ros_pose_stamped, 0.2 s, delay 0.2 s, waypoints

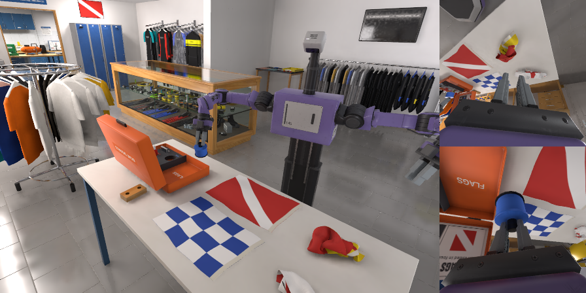R 487 -411 253, 36 10 -93, -27 96 0, 21. L 494 486 356, 28 -38 -88, 80 60 0, 20. Base. Camera 1441 323 776, -77 -49 -41, -55 84 2
right_pose: {position: {x: 0.4870, y: -0.4109, z: 0.2529}, orientation: {x: -0.133, y: 0.972, z: 0.028, w: 0.190}}
right_gripper: {position: 0.0210}
left_pose: {position: {x: 0.4938, y: 0.4865, z: 0.3560}, orientation: {x: 0.433, y: 0.869, z: -0.110, w: 0.215}}
left_gripper: {position: 0.0199}
base: {forward: 0.0000, left: 0.0000, turn_left: 0.000}

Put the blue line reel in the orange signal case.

right_pose: {position: {x: 0.4851, y: -0.4106, z: 0.2538}, orientation: {x: -0.140, y: 0.971, z: 0.029, w: 0.192}}
right_gripper: {position: 0.0132}
left_pose: {position: {x: 0.4910, y: 0.4871, z: 0.3560}, orientation: {x: 0.432, y: 0.868, z: -0.109, w: 0.218}}
base: {forward: 0.0335, left: -0.0022, turn_left: -0.139}
